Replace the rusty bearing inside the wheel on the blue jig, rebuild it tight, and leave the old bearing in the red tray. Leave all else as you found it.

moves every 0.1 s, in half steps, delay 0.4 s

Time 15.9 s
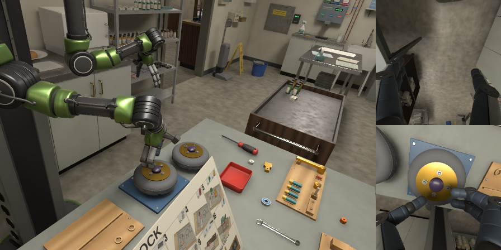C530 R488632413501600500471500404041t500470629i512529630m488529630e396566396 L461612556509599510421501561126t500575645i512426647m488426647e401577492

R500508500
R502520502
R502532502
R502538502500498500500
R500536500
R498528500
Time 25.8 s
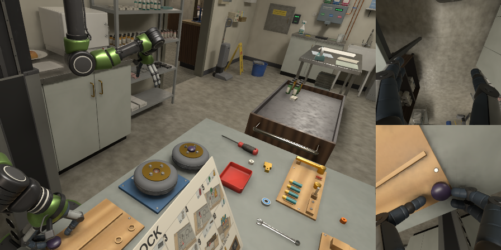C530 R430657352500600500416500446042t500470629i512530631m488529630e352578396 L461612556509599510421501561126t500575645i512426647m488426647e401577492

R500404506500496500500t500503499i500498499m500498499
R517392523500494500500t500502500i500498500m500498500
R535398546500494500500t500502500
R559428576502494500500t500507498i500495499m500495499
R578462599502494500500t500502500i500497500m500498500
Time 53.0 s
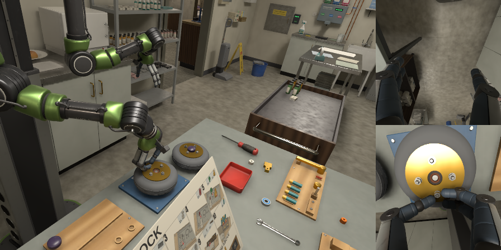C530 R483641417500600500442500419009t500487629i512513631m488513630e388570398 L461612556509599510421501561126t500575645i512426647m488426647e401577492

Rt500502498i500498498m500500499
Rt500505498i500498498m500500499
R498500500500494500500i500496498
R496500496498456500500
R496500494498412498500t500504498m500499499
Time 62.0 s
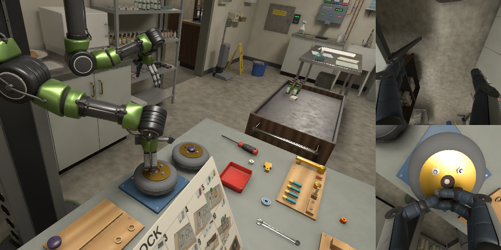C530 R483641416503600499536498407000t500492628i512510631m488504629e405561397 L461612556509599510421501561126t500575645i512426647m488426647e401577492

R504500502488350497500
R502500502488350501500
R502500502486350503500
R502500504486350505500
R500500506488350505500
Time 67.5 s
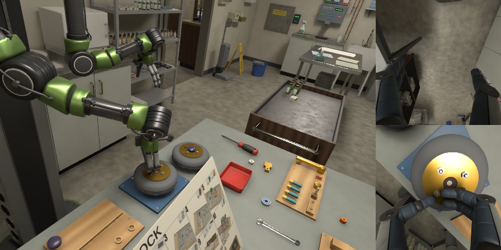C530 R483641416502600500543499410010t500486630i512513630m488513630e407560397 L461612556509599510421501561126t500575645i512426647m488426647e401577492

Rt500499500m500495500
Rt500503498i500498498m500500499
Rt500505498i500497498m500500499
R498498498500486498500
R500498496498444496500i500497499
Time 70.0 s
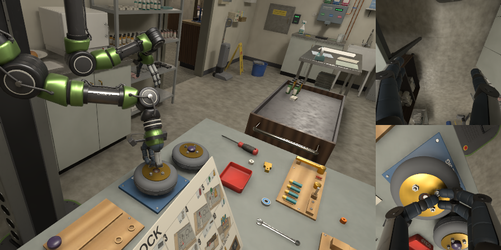C530 R486640418498600500440499580000t500492630i512510631m488505629e396565409 L461612556509599510421501561126t500575645i512426647m488426647e401577492

R496498496502450496500
Rt500506496
R498498498
Ri500494498m500499500
hold
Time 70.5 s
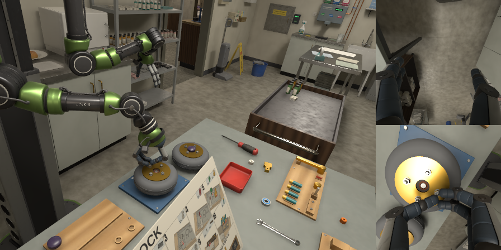C530 R484640418499600499400499504000t500492630i512510631m488505629e384572403 L461612556509599510421501561126t500575645i512426647m488426647e401577492

hold
R498498498502504498500t500505497i500495498m500501500
R498496498502508498500t500498498i500501499m500506501
R498496498502532500500t500492500i500506500m500511502
R500496498502568500500t500491500i500508500m500512502
R500496500502602500500t500491501
R504496500500626500500t500496500
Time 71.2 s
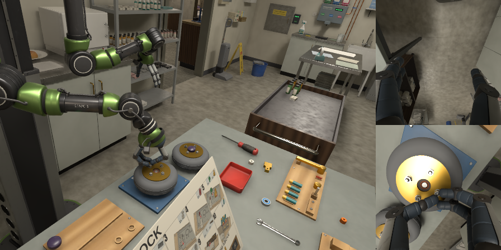C530 R484640418500600499400500500000t500492630i512509631m488504629e383572402 L461612556509599510421501561126t500575645i512426647m488426647e401577492

R506494498498638498500
R506496496498644498500
R506496494498646498500
R502498492500646498500
R500498492502646496500
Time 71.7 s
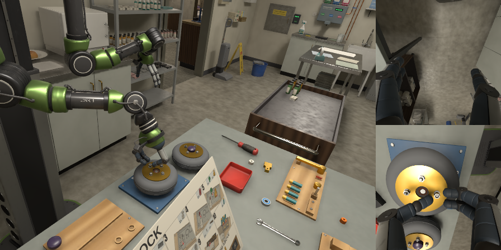C530 R484640418499600501413498549017t500482630i512517631m488516631e387570405 L461612556509599510421501561126t500575645i512426647m488426647e401577492

R497502490504644496500
R497502490502630496500
R495500492502588498500
R496498496500544498500
hold
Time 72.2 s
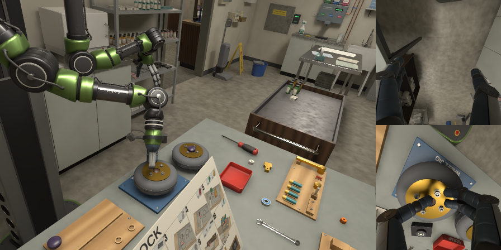C530 R486640417501600501501499600018t500482629i512517631m488517631e406559411 L461612556509599510421501561126t500575645i512426647m488426647e401577492

hold
R496496500
hold
hold
Rt500502500i500498500m500498500
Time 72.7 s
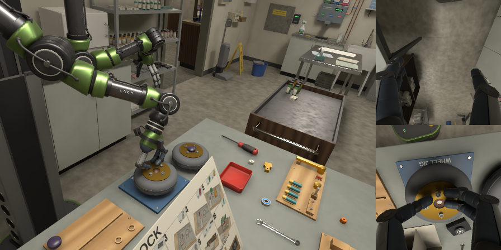C530 R486641416504600501558497582018t500482629i512517631m488517631e416551411 L461612556509599510421501561126t500575645i512426647m488426647e401577492

Rt500505500i500495500m500495500
Rm500495500
Rt500505500i500495500m500495500
Rt500505500i500495500m500495500
Rt500505500i500495500m500495500
Rt500505500i500495500m500495500
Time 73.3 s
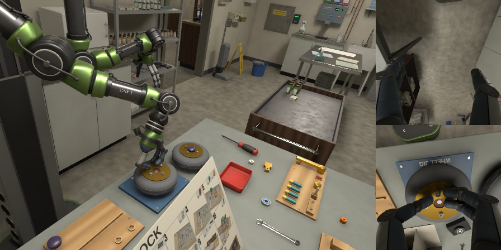C530 R486641416504600501558497582014t500484629i512516631m488515631e416551411 L461612556509599510421501561126t500575645i512426647m488426647e401577492

Rt500499500i500500499m500495500
Rt500501499i500498499m500499499
Rt500502497i500497497m500499498
Rt500503498i500497498
R498498502500470502500t500503498i500496498
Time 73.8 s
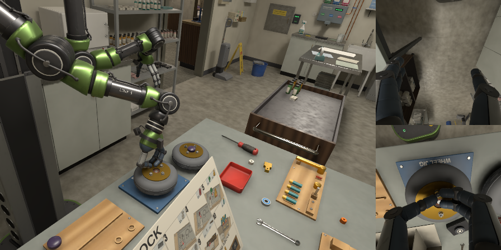C530 R486640416504600501557497582001t500490630i512510631m488508631e416551411 L461612556509599510421501561126t500575645i512426647m488426647e401577492

R498498504498428504500t500503499m500499500
R498498506496390504500t500504499m500499500
R496498506496374504500i500495498
R494498506496370504500
R494498504498370502500
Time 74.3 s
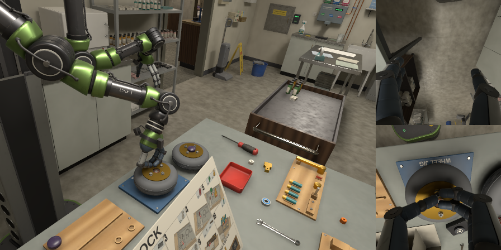C530 R486640416504600501555497584000t500491628i512510631m488506629e416551411 L461612556509599510421501561126t500575645i512426647m488426647e401577492

R494498502498370500500t500504498i500494497m500499500
R492498502500368498500
R492498502500368498500
R490498501500370498500
R492496500500388496500
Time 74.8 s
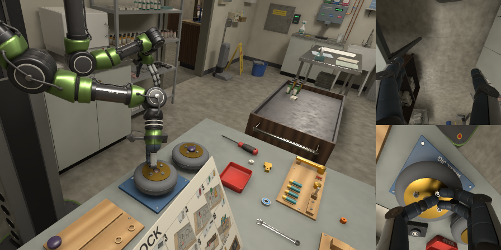C530 R486640418499600501471499596000t500492629i512510631m488505629e401563410 L461612556509599510421501561126t500575645i512426647m488426647e401577492

R494496500500414496500
R496494498502440498500
R496492500502458498500
R496488498502472498500
R496484500
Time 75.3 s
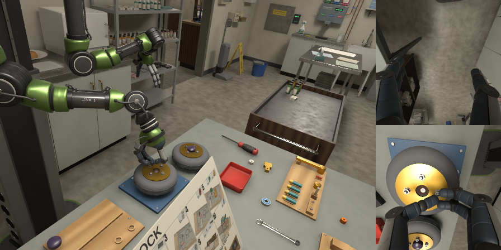C530 R485640418499600499405499533000t500492629i512510631m488504629e385571404 L461612556509599510421501561126t500575645i512426647m488426647e401577492

R496478500
R496474502
R492474503
R486476507
R484484507
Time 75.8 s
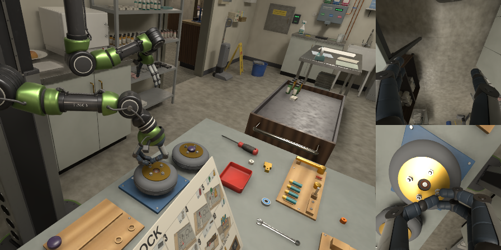C530 R484638418500600500400500501000t500492629i512510631m488504629e382572402 L461612556509599510421501561126t500575645i512426647m488426647e401577492

hold
R494496502
hold
hold
hold
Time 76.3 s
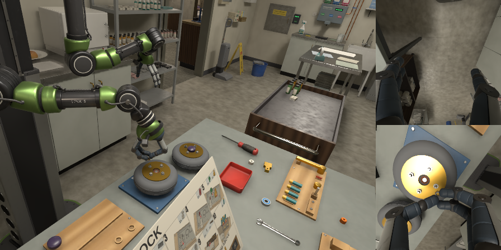C530 R483634419500600500400500500000t500492629i512510631m488504629e380573402 L461612556509599510421501561126t500575645i512426647m488426647e401577492

R487498485500510500500
R472498468500522500500
R451500443500540500500
R435500424500552500500
R420500405500558500500
R411500392500562500500
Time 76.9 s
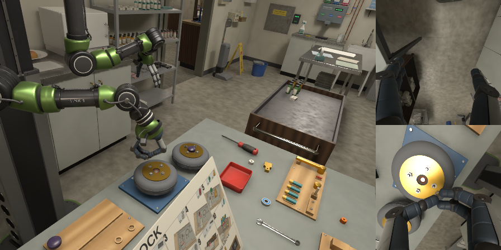C530 R482633418500600500400500503000t500492629i512510631m488504629e380573402 L461612556509599510421501561126t500575645i512426647m488426647e401577492

R405502386500562502500
R405506386498562502500
R412526394498562502500
R423554409498562500500
R448582439500562500500
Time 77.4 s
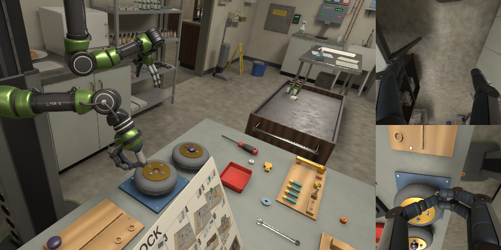C530 R467633400500600500409500541000t500492629i512510631m488504629e366576398 L461612556509599510421501561126t500575645i512426647m488426647e401577492

R472598468500560500500
R491590489498550500500
R498570498498540500500
R498548500498524500500
R498532500
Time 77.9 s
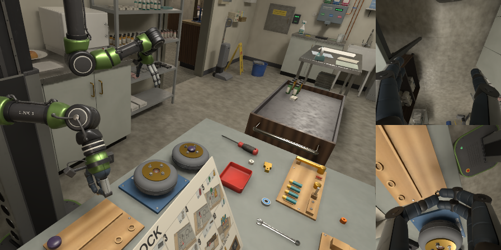C530 R451643381500600501437499578000t500492629i512510631m488504629e354577396 L461612556509599510421501561126t500575645i512426647m488426647e401577492

R496522500
R496514500
hold
hold
hold
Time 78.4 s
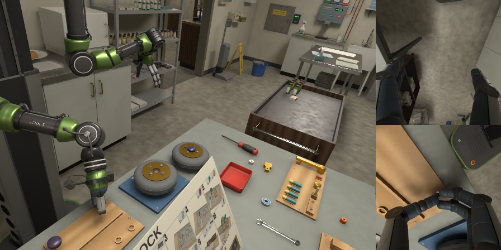C530 R451656380500600500456500590000t500492629i512510631m488504629e360577396 L461612556509599510421501561126t500575645i512426647m488426647e401577492

Rt500502499i500497498
Rt500501500i500499500
Rt500498500i500502500m500502500
R498500500t500497500i500503500m500503500
Rt500495500i500505500m500505500
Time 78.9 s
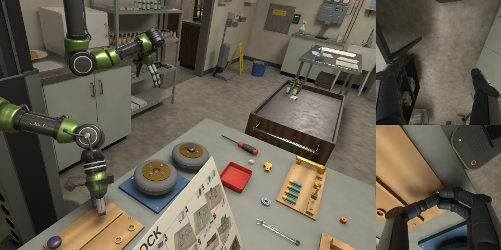C530 R451658380500600500456500590000t500492629i512510631m488504629e360577396 L461612556509599510421501561126t500575645i512426647m488426647e401577492

Rt500492501i500508500m500510501
Rt500492501i500506500m500511501
hold
hold
Rt500498500
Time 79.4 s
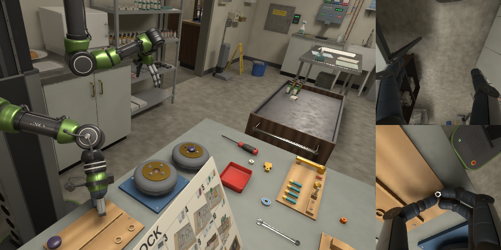C530 R451658380500600500456500590005t500489629i512513631m488508629e360577396 L461612556509599510421501561126t500575645i512426647m488426647e401577492

hold
R498498500i500500499
R498496500
hold
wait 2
R498480500500522500500t500501499
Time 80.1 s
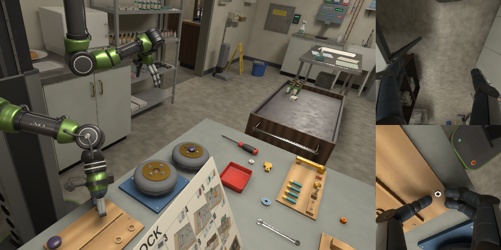C530 R451658380500600500456500590020t500481630i512518631m488517630e360577396 L461612556509599510421501561126t500575645i512426647m488426647e401577492

R498462500500546498500t500503499i500498500m500499500
R498444500500580494500t500500499i500500501m500501500
R496438500503602490500t500502499i500499500m500499500
R496434500505618482500t500500501
R498434502507624476500t500500501
R500436504512626469500
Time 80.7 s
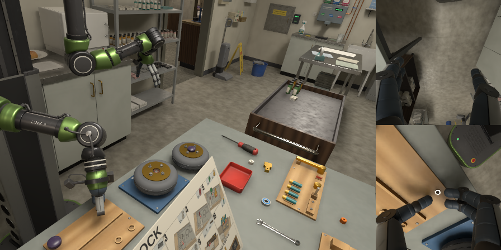C530 R451655380500600500465500594019t500482629i512518630m488517630e361577396 L461612556509599510421501561126t500575645i512426647m488426647e401577492

R505440508516626463500
R515450517527624456500
R526460526533622452500
R536474532543620461500
R544484535548618473500
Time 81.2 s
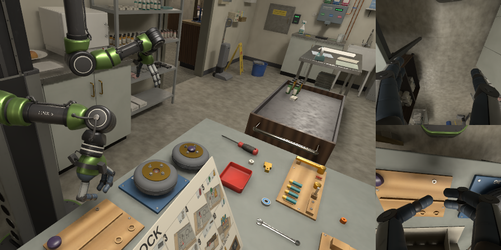C530 R451642381515599499546494589018t500482630i512517630m488517630e365577396 L461612556509599510421501561126t500575645i512426647m488426647e401577492

R548492535555616487500
R550498537556616499500
R552498537553616517500
R552498539550618533500
R552496539543620543500
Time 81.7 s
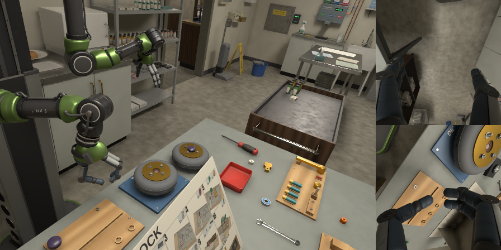C530 R458634387542591496590459515018t500482630i512517630m488517630e364577395 L461612556509599510421501561126t500575645i512426647m488426647e401577492

R552496539535622542500
R552496539528624538500
R550498539520626531500
R548498541513628523500
R546502541509628517500
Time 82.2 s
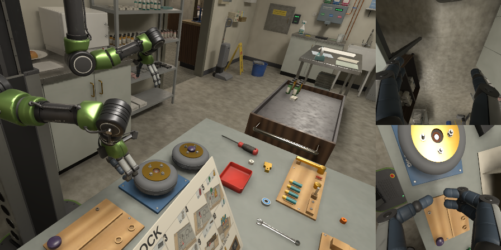C530 R469634395527596498567480429018t500482630i512517630m488517630e380573393 L461612556509599510421501561126t500575645i512426647m488426647e401577492

R542506537505628508500
R536512530504624504500
R525516520500606500500
R513516511500582498500
R504512504498550496500
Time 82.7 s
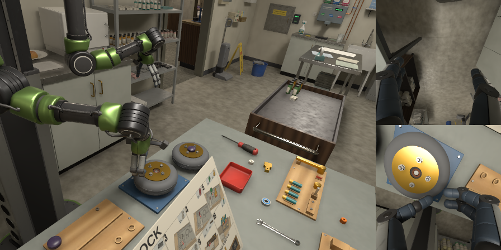C530 R480633403502600499483499401018t500482630i512517630m488517630e390569393 L461612556509599510421501561126t500575645i512426647m488426647e401577492

hold
hold
hold
hold
R496504498500494500500
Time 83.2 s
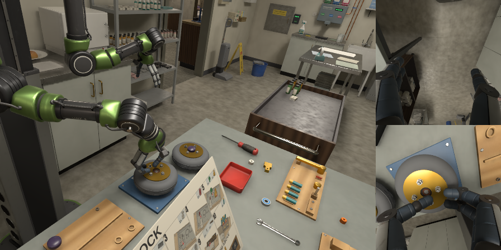C530 R486636408499600500422500437018t500482630i512517630m488517630e386571396 L461612556509599510421501561126t500575645i512426647m488426647e401577492

R494512498500488500500
R494518498500484500500
R496522498500486500500
R498518498500490500500
R498514498
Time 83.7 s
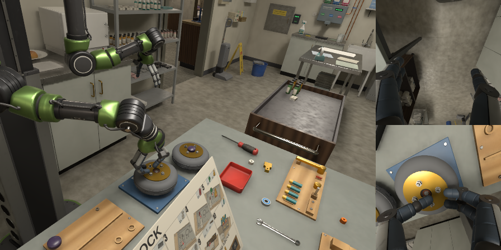C530 R486637408500600500421500438018t500482630i512517630m488517630e385571396 L461612556509599510421501561126t500575645i512426647m488426647e401577492

R496508500
hold
R496500500
hold
hold
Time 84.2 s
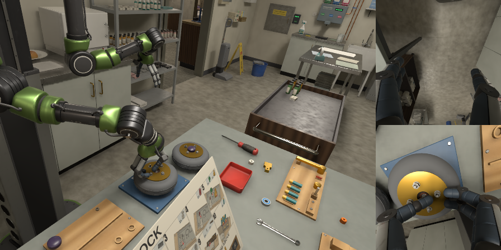C530 R485641408500600499427500432018t500482630i512517630m488517630e387571396 L461612556509599510421501561126t500575645i512426647m488426647e401577492

Rt500505500i500495500m500496500
hold
Rt500505500i500495500m500496500
Rt500505500i500495500m500496500
Rt500505500i500495500m500496500
Rt500500499i500495500m500496500
Rt500499499i500495500m500496500
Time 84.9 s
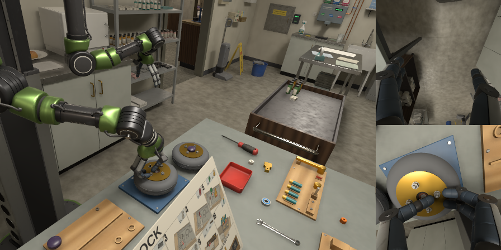C530 R485642408500600500427500432012t500485630i512514630m488514630e387571396 L461612556509599510421501561126t500575645i512426647m488426647e401577492

Ri500499500m500496501
Ri500501499m500496500
Rt500505497i500496497m500498498
Rt500505498i500496498m500499498
Rt500503499i500497499
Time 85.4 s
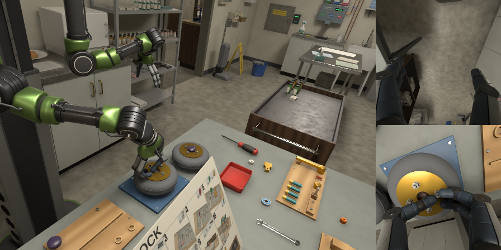C530 R485642408500600499427500432003t500488629i512509631m488509630e387571396 L461612556509599510421501561126t500575645i512426647m488426647e401577492

R496500498500476500500t500502500i500496499
R496500496500430500500t500503499i500495498
R496500494500390500500m500499500
R497500492500366500500t500504498i500494498
R499500492500358498500t500505497i500494497m500498499
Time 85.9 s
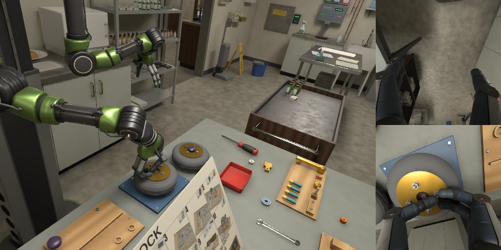C530 R485642408500600499427500432000t500490628i512508631m488505629e387571396 L461612556509599510421501561126t500575645i512426647m488426647e401577492

R499500492500356496500i500493496
R500500494498358494500t500506497m500498499
R500500494497358492500i500492496
R500500496495358492500m500498499
R500500496493356492500t500507496i500491495
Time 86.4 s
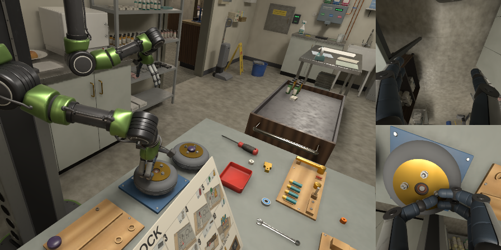C530 R485642407501600498490499400000t500490628i512508631m488505629e399565394 L461612556509599510421501561126t500575645i512426647m488426647e401577492

R502500496488356493500i500490494m500498499
R502500498486358495500t500508496
R502500500486358497500
R502500502484358501500t500508495i500488493m500498499
R502500502484358503500
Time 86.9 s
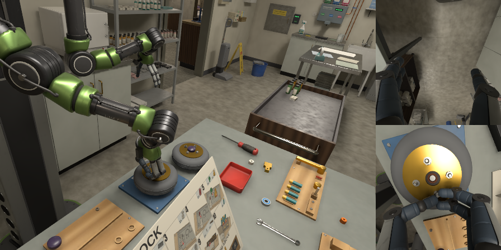C530 R486642405509600500581493442000t500491628i512509631m488502628e415553395 L461612556509599510421501561126t500575645i512426647m488426647e401577492

R502500504486358505500t500509495m500497499
R502500504488356507500i500486492m500497498
R500500504489356509500t500510494
R498500506489356509500
R498500506492358507500t500511493i500485491m500497498
